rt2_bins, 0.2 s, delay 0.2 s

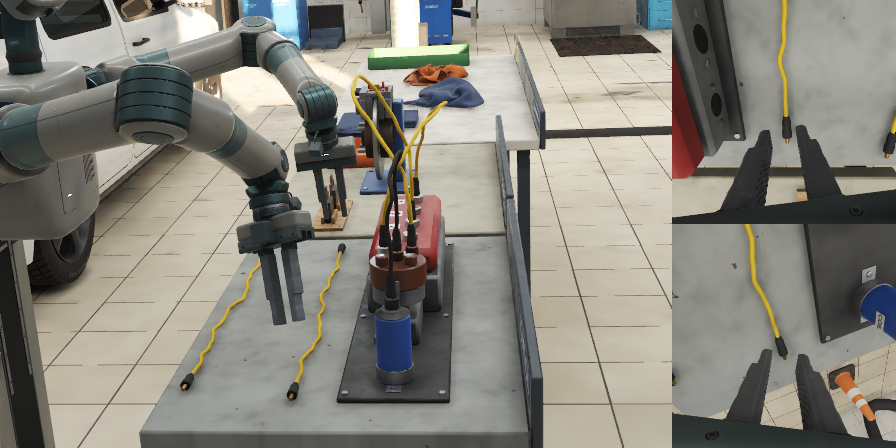R 564 -270 114, 16 -41 -90, 88 -36 32, 28. L 572 320 114, 6 22 -97, -99 -9 -8, 28. Base. Camera 867 -1827 766, -13 95 -30, 99 12 -6

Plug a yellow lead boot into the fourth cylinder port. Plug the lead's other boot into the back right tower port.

0 131 121 115 123 149 148 199 130 133 116 145 133 123 199 128 128 128
